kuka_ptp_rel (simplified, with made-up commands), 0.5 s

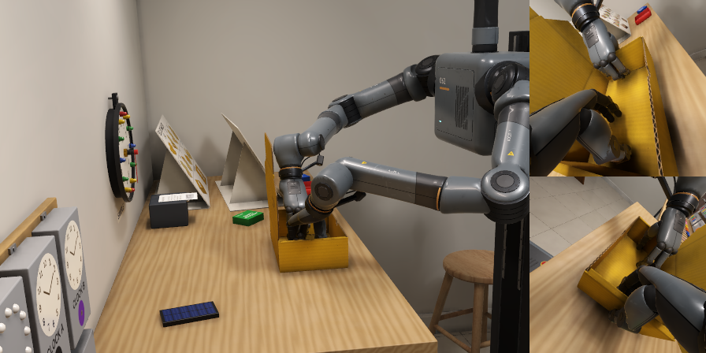R joints 57 41 -67 96 79 -63 -28, 540 -33 824, -1 -23 -97, 4 97 -23, 12, tips 16 32 123, 25 61 123, 6 61 123, -14 47 61. L joints 24 45 -33 105 65 -63 -25, 552 141 819, 1 1 -100, -44 90 0, 53, tips 16 -13 123, 27 -82 124, 6 -83 124, -13 -41 65. Torso joints 644. Base. Camera 813 1451 1331, -12 -97 -23, -99 13 -5

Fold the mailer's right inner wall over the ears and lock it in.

R: PTP_REL {A1 1.31, A2 -2.27, A3 -1.69, A4 -2.09, A5 -1.55, A6 -1.62, A7 1.31}
R: GRIP(16.1)
R: SET_thumb({thumb_x -0.9, thumb_y -9.8, thumb_z 2.8})
R: SET_index({index_x 0.1, index_y 3.8, index_z 1.3})
R: SET_middle({middle_x 0.0, middle_y 3.8, middle_z 1.6})
R: SET_ring({ring_x 0.0, ring_y 1.5, ring_z -0.3})
L: PTP_REL {A1 -0.08, A2 0.12, A3 0.12, A4 -0.12, A5 0.25, A6 0.03, A7 -0.27}
L: GRIP(54.9)
SET_base({forward 0.0, left 0.0, turn_left -0.12})
